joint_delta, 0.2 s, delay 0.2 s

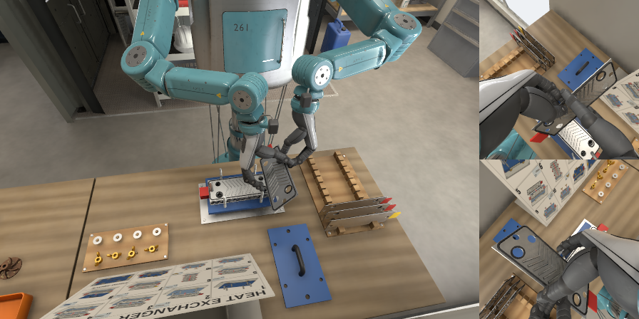R joints 66 18 -69 82 55 -83 150, 548 -24 220, 23 70 -67, 15 -71 -69, 87, tips 15 -4 125, 24 98 126, 7 98 125. L joints 77 21 -86 93 58 -76 158, 519 2 233, 22 -70 -68, -31 -71 63, 0, tips 15 -44 123, 23 -58 125, 6 -57 124. Torso joints 459. Base. Camera 885 -176 733, -61 11 -79, 16 99 2

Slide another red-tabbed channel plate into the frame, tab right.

R500498500497499501499483t500510500i500490500m499489500 L500501500501500500500500t500486494i499508497m499507497 B500500500
